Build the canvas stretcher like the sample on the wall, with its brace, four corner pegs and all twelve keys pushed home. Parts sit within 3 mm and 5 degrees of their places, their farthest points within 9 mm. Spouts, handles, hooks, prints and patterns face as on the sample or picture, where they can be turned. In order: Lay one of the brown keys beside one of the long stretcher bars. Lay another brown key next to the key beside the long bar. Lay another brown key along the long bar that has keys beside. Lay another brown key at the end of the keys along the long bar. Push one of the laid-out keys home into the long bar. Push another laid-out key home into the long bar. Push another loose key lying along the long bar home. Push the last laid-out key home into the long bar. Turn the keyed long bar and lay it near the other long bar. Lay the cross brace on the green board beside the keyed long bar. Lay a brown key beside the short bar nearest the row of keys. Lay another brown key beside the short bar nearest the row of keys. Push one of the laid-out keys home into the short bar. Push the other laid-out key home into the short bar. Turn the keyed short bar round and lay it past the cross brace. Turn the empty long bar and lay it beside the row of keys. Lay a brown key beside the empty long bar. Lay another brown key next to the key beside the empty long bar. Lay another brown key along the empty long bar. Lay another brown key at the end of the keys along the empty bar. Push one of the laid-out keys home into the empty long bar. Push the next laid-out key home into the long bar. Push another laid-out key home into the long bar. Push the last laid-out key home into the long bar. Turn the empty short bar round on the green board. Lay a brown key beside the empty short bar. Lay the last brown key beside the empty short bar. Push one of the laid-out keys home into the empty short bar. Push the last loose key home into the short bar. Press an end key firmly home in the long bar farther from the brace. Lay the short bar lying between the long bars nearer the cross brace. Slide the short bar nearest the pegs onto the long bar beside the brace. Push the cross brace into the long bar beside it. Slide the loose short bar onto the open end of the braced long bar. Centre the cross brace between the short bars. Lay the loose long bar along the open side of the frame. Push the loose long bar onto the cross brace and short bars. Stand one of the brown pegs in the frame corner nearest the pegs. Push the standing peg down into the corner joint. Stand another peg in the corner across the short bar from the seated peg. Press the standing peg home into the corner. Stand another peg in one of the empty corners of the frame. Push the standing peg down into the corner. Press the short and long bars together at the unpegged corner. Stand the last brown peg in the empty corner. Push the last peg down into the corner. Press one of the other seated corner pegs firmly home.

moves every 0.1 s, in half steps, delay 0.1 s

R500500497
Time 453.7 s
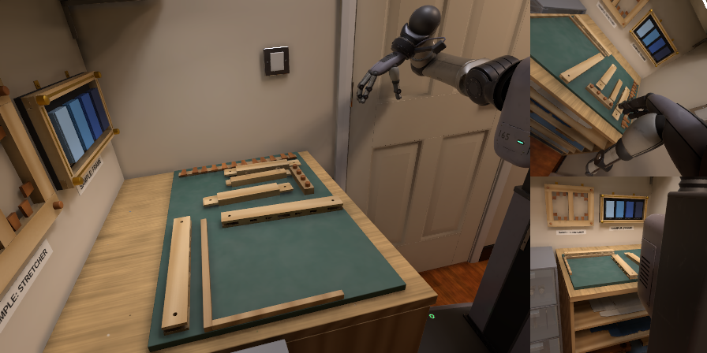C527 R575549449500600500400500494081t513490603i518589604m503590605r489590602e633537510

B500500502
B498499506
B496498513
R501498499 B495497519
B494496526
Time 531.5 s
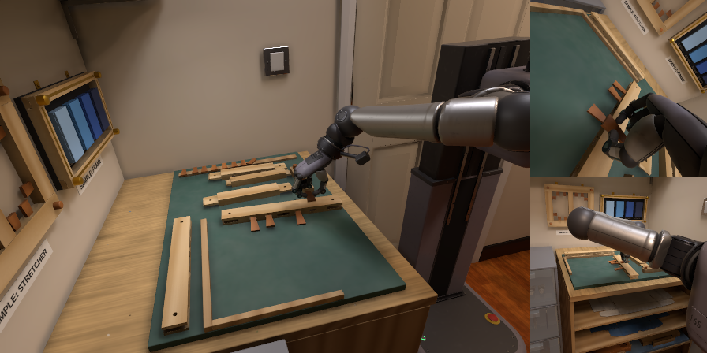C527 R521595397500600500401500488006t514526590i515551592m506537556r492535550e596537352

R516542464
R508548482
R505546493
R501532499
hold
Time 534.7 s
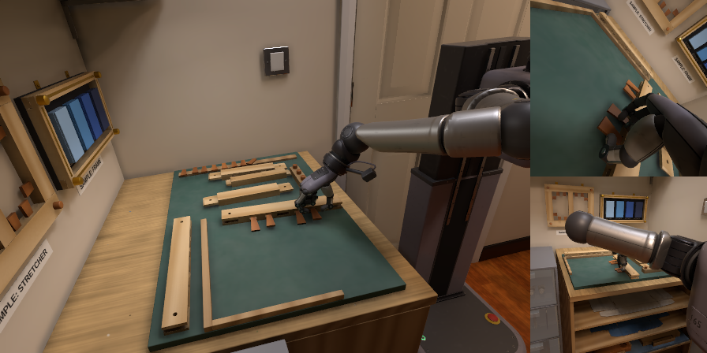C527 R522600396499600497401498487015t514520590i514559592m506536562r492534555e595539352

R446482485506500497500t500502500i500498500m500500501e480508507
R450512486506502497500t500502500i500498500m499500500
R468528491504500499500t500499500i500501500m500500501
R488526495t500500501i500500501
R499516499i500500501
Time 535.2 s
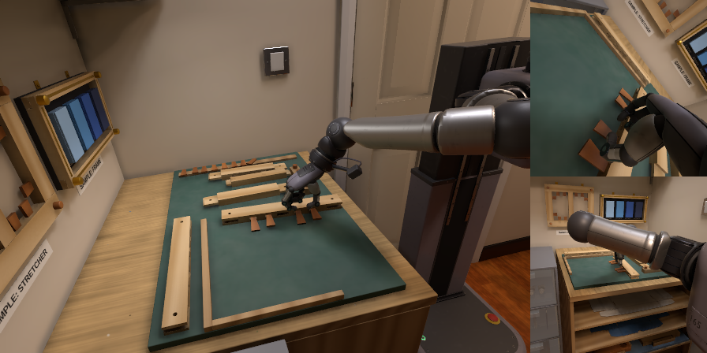C527 R514600394500600500401500487013t514522590i514557591m505536562r492534555e592541353

Ri500499500
Ri500500499
Rt500500499
hold
R501500501504500502500
R501506501513502502500
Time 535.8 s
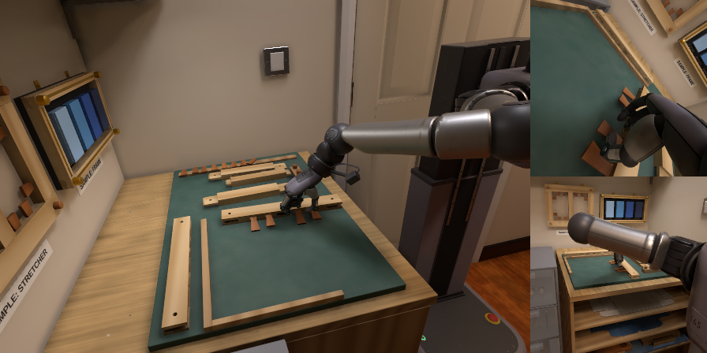C527 R514601394500600500401500487012t514522590i514557591m506536563r492534555e592541353

R503510500520502504500
R501514499525500504500
R501516499524500505500
R501520501
R501518501
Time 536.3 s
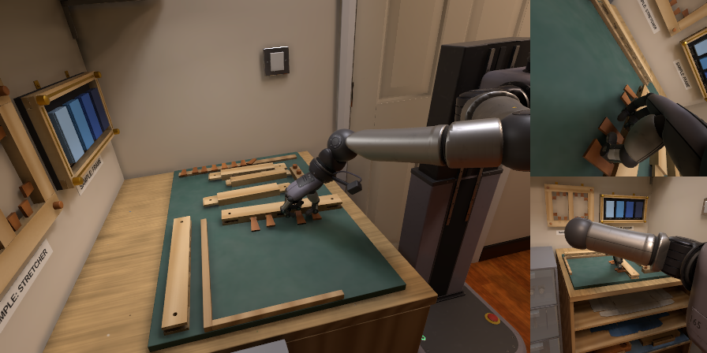C527 R514604394497599514401499487012t514522590i514557591m506536563r492534555e596545350

R501512501503500500500
hold
hold
Rt500505500i500496500
hold
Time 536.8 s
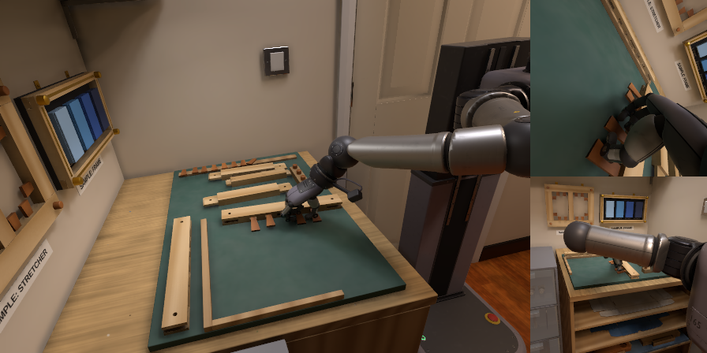C527 R513606394497599516401499487012t514522590i514557591m506536563r492534555e596546350

Ri500496500
Ri500495500
Rt500497500i500497500
Rt500499499i500499499m500500499
Rt500501499i500499499m500500497r500500498
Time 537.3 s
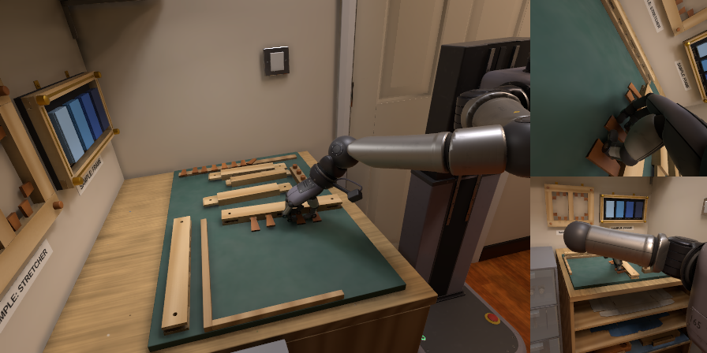C527 R513606394497599516401499487007t514524590i515552592m506536563r492534555e596546350

Rt500503499i500497499
Rm500500497r500500497
Rm500500497
Rt501503500r500500498
Rm500500498r500501498
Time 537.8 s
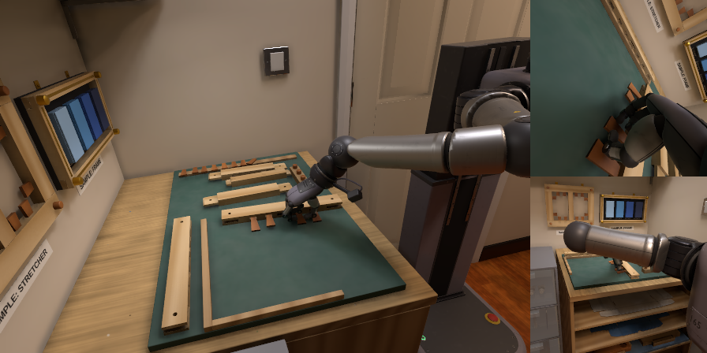C527 R513606394497599516401499487006t514525590i515551591m506537558r492534552e596546350

Ri501497499m500501498
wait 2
R501498501492500500500
R501496501483500499500
R503494503473500497500
R501492504470500497500
